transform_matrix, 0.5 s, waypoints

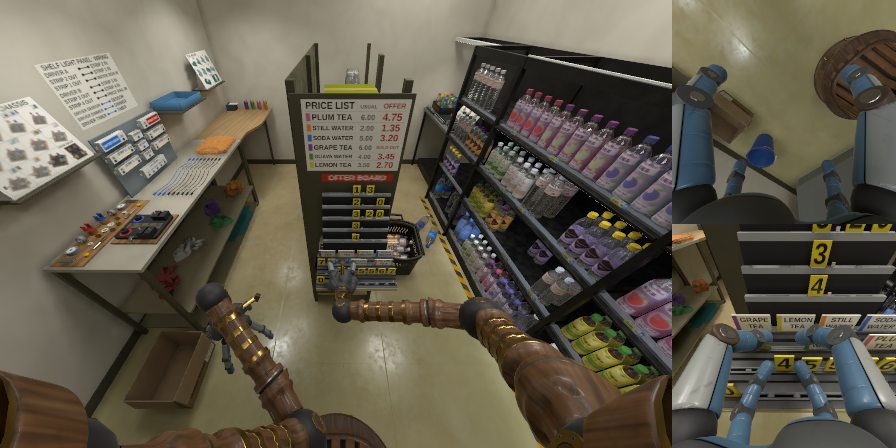R 748 -27 108, 93 0 -37, -26 -71 -66, 52, tips 0 -36 179, 36 0 179, 0 36 179, -36 0 178. L 445 355 98, 0 0 -100, 0 -100 0, 195, tips 0 110 179, 110 0 179, 0 -110 179, -110 0 179. Base. Head 0 43. Camera 119 -1 973, 73 0 -68, 0 -100 0
right matrix: 0.261 -0.263 0.929 0.748 -0.708 -0.706 -0.001 -0.027 0.656 -0.657 -0.371 0.108; gripper: 0.052; thumb: 0.000 -0.036 0.179; index: 0.036 0.000 0.179; middle: 0.000 0.036 0.179; ring: -0.036 0.000 0.178
left matrix: 1.000 0.000 -0.002 0.445 0.000 -1.000 0.001 0.355 -0.002 -0.001 -1.000 0.098; gripper: 0.195; thumb: 0.000 0.110 0.179; index: 0.110 0.000 0.179; middle: 0.000 -0.110 0.179; ring: -0.110 0.000 0.179
base: 0.000 0.000 0.000
head: -0.001 0.749

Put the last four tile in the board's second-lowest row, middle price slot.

right matrix: 0.261 -0.263 0.929 0.765 -0.709 -0.706 -0.001 -0.027 0.656 -0.658 -0.370 0.097; gripper: 0.044; thumb: 0.000 -0.032 0.179; index: 0.031 0.000 0.179; middle: 0.000 0.031 0.179; ring: -0.032 0.000 0.178
left matrix: 1.000 0.000 -0.001 0.444 0.000 -1.000 0.001 0.355 -0.001 -0.001 -1.000 0.099
head: -0.002 0.750
